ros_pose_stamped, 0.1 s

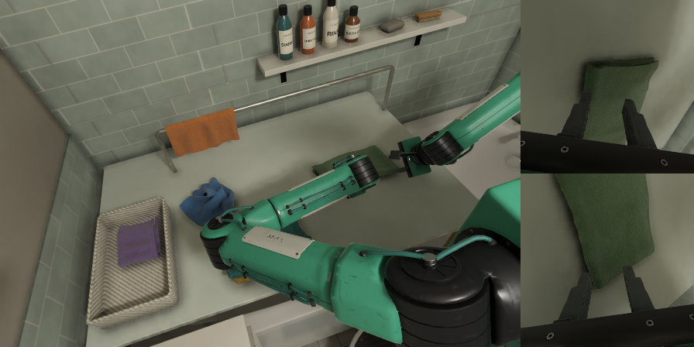R 553 -92 57, 58 7 -81, 82 -6 58, 39. L 550 105 60, 56 -8 -82, 83 6 56, 39. Base. Camera 4 440 820, 66 -10 -74, -29 -95 -13
right_pose: {position: {x: 0.5528, y: -0.0922, z: 0.0570}, orientation: {x: 0.685, y: 0.661, z: 0.245, w: 0.184}}
right_gripper: {position: 0.0388}
left_pose: {position: {x: 0.5496, y: 0.1054, z: 0.0599}, orientation: {x: 0.664, y: 0.686, z: 0.174, w: 0.242}}
left_gripper: {position: 0.0386}
base: {forward: 0.0000, left: 0.0000, turn_left: 0.000}

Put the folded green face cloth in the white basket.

right_pose: {position: {x: 0.5422, y: -0.0937, z: 0.0728}, orientation: {x: 0.694, y: 0.675, z: 0.204, w: 0.147}}
left_pose: {position: {x: 0.5398, y: 0.1060, z: 0.0757}, orientation: {x: 0.680, y: 0.692, z: 0.136, w: 0.200}}
